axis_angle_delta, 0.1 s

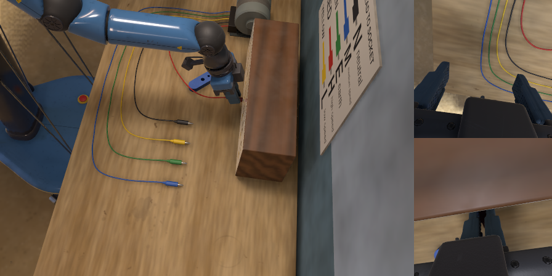R 704 -186 60, 36 0 -93, -1 -100 0, 11. L 472 156 132, 0 0 -100, 0 -100 0, 94. Camera 651 -814 966, -1 48 -88, 99 11 5

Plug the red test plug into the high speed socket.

right position: 1.2 -0.1 0.0; rotation: 0.08 -0.99 0.08 0.7; gripper: 0.0
left position: 0.2 0.0 -0.1; rotation: 0.00 0.87 0.49 0.2
